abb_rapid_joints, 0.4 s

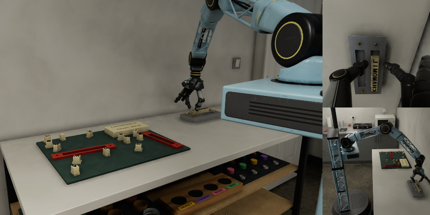R joints 31 62 -10 70 14 47 -34, 742 -500 78, 4 -1 -100, 98 -19 4, 39, tips 0 -33 176, 30 122 160, 0 29 178, -30 125 157. Torso joints 665. Base. Camera -106 765 395, 64 -74 -21, -75 -66 2
MoveAbsJ [31.1,62.0,-10.1,69.7,13.8,47.4,-33.7], vmax, fine, tool0;
g_MoveTo 38.7;
Set_thumb [0.0,-32.9,176.0];
Set_index [30.3,121.5,159.8];
Set_middle [0.0,29.1,177.8];
Set_ring [-30.3,124.9,156.8];
Set_torso [665.4];
Set_base [0.0,0.0,0.0];

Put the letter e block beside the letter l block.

MoveAbsJ [28.4,57.4,-9.0,77.7,12.9,43.7,-34.9], vmax, fine, tool0;
g_MoveTo 37.3;
Set_thumb [0.0,-31.9,176.1];
Set_index [30.3,125.4,156.0];
Set_middle [0.0,28.4,177.6];
Set_ring [-30.3,124.8,157.2];
